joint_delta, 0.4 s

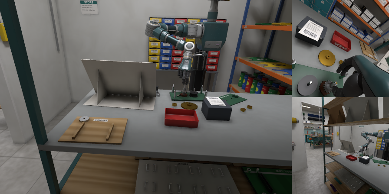R joints 102 72 -124 126 -141 67 -86, 473 -282 117, 1 0 -100, 92 -40 1, 35, tips 15 21 124, 24 71 126, 6 72 126, -10 40 67, -22 39 60. Torso joints 760. Base. Camera 1528 -601 455, -92 5 -39, 5 100 2

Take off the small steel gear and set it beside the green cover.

R502513500513502503490500t500500500i500500500r500501500l500500500 B500500500
